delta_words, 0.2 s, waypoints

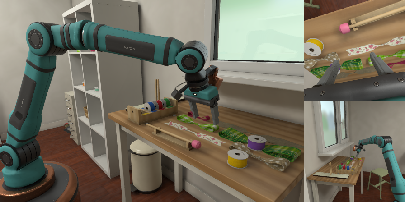R 178 245 663, 25 95 19, -59 -1 81, 78. Base. Camera 354, -1 26 97, 100 4 0

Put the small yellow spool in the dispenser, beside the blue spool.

R right 34 down 9 near 58 tipaway 1 tipright 2 B500500500
